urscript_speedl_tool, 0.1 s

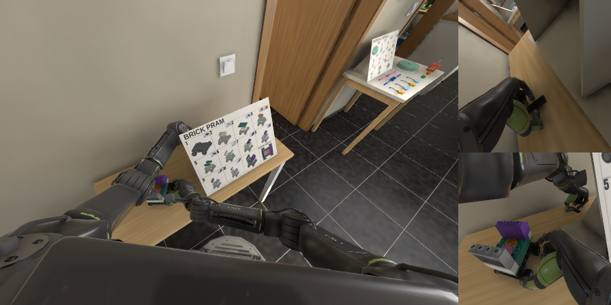R -246 633 248, -73 68 -1, -1 0 100, 53, tips 17 1 124, 16 95 125, 6 43 73, -10 41 65, -21 39 58. L -143 666 539, -8 99 12, -83 0 -56, 12, tips 17 -28 106, 18 -66 108, 7 -44 74, -10 -40 66, -21 -39 60. Base. Camera 1424, 0 81 59, 100 0 0

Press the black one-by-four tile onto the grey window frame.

speedl(in_tool([0.000, 0.000, 0.000, 0.00, 0.00, 0.00]), a=5) # right
rq_move(154) # right
set_thumb([0.000, 0.000, 0.000]) # right
set_index([0.000, 0.000, 0.000]) # right
set_middle([0.000, 0.000, 0.000]) # right
set_ring([0.000, 0.000, 0.000]) # right
set_little([0.000, 0.000, 0.000]) # right
speedl(in_tool([0.000, 0.000, 0.000, 0.00, 0.00, 0.00]), a=5) # left
rq_move(236) # left
set_thumb([0.000, 0.000, 0.000]) # left
set_index([0.000, 0.023, 0.001]) # left
set_middle([0.000, 0.000, 0.000]) # left
set_ring([0.000, 0.000, 0.000]) # left
set_little([0.000, 0.000, 0.000]) # left
set_base([0.000, 0.000, 0.00])
